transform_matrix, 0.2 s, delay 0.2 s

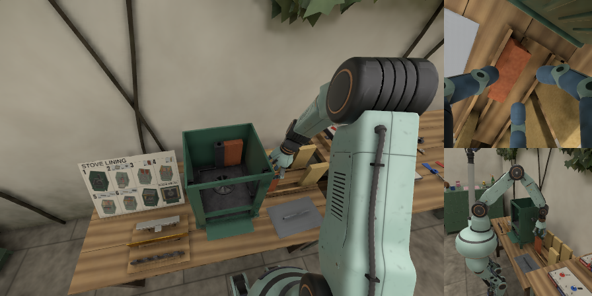R 436 -115 203, 0 18 -98, 100 0 0, 46, tips 0 -31 146, 27 15 147, -27 16 146. Base. Head -10 49. Camera 48 196 875, 64 -12 -76, -18 -98 0
matrix: -0.005 1.000 0.004 0.436 0.984 0.005 0.176 -0.115 0.176 0.004 -0.984 0.203; gripper: 0.046; thumb: 0.000 -0.031 0.146; index: 0.027 0.015 0.147; middle: -0.027 0.016 0.146
base: 0.000 0.000 0.000
head: -0.182 0.858

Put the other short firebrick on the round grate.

matrix: -0.005 1.000 0.006 0.436 0.984 0.004 0.176 -0.114 0.176 0.007 -0.984 0.194
head: -0.185 0.857
